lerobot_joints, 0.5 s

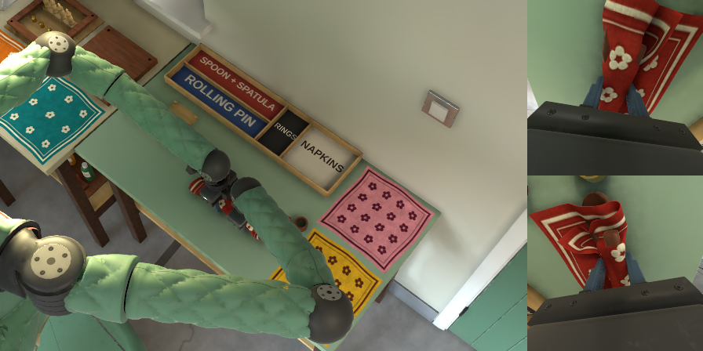R joints 83 75 -119 121 67 -56 -23, 550 -434 19, 6 6 -100, -96 26 -4, 35. L joints 82 -8 -114 86 83 -63 -7, 575 -343 15, -2 -6 -100, 97 -25 0, 39. Torso joints 735. Base. Camera -161 -813 1809, 43 19 -88, 42 -91 0
{"right_j1.pos": 83.5, "right_j2.pos": 75.2, "right_j3.pos": -119.2, "right_j4.pos": 120.8, "right_j5.pos": 67.3, "right_j6.pos": -56.3, "right_j7.pos": -22.8, "right_grip.pos": 32, "left_j1.pos": 81.6, "left_j2.pos": -8.1, "left_j3.pos": -114.3, "left_j4.pos": 86.0, "left_j5.pos": 82.8, "left_j6.pos": -62.6, "left_j7.pos": -7.3, "left_grip.pos": 36, "t1.pos": 734.8, "forward.pos": 0.0, "left.pos": 0.0, "turn_left.pos": 0.0}

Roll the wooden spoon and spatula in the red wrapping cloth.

{"right_j1.pos": 83.5, "right_j2.pos": 75.0, "right_j3.pos": -119.2, "right_j4.pos": 120.4, "right_j5.pos": 68.6, "right_j6.pos": -56.5, "right_j7.pos": -24.0, "right_grip.pos": 46, "left_j1.pos": 81.8, "left_j2.pos": -8.1, "left_j3.pos": -114.4, "left_j4.pos": 86.4, "left_j5.pos": 82.1, "left_j6.pos": -62.4, "left_j7.pos": -6.6, "left_grip.pos": 47, "t1.pos": 734.7, "forward.pos": 0.0, "left.pos": 0.0, "turn_left.pos": 0.0}
